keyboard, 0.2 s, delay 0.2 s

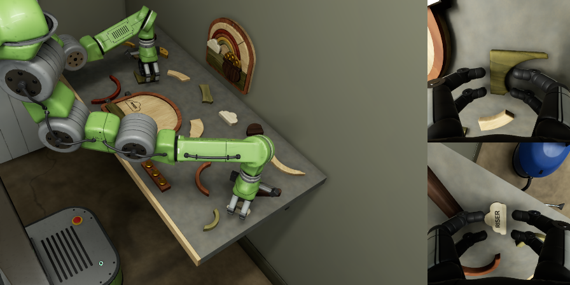R 187 961 663, 0 100 0, -40 0 -92, 40, tips 18 -28 130, 18 28 131, -18 28 130, -18 -28 130. L -166 974 1274, 5 99 -12, -39 13 91, 40, tips 18 28 131, 18 -28 131, -18 -28 131, -18 28 131. Base. Camera 984, 8 72 69, 99 -10 0

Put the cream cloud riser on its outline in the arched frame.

R> x1 L> f1
